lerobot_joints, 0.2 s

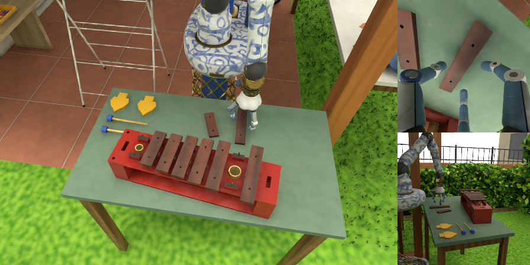R joints -33 39 -4 127 10 15 -71, 371 173 51, 0 0 -100, 0 100 0, 74, tips 0 -45 146, 39 23 146, -39 22 146. Torso joints 588. Base. Camera 1114 103 901, -60 -9 -79, -16 99 0
{"j1.pos": -32.7, "j2.pos": 39.1, "j3.pos": -4.1, "j4.pos": 126.6, "j5.pos": 10.4, "j6.pos": 14.5, "j7.pos": -70.6, "grip.pos": 52, "thumb_x.pos": 0.0, "thumb_y.pos": -45.3, "thumb_z.pos": 146.3, "index_x.pos": 39.4, "index_y.pos": 22.5, "index_z.pos": 146.0, "middle_x.pos": -39.0, "middle_y.pos": 22.4, "middle_z.pos": 146.3, "t1.pos": 588.1, "forward.pos": 0.0, "left.pos": 0.0, "turn_left.pos": 0.0}

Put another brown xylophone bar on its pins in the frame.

{"j1.pos": -32.0, "j2.pos": 40.3, "j3.pos": -3.4, "j4.pos": 126.6, "j5.pos": 10.5, "j6.pos": 13.1, "j7.pos": -70.9, "grip.pos": 53, "thumb_x.pos": 0.0, "thumb_y.pos": -45.6, "thumb_z.pos": 146.3, "index_x.pos": 39.7, "index_y.pos": 22.6, "index_z.pos": 146.1, "middle_x.pos": -39.2, "middle_y.pos": 22.6, "middle_z.pos": 146.4, "t1.pos": 588.2, "forward.pos": 0.0, "left.pos": 0.0, "turn_left.pos": 0.0}
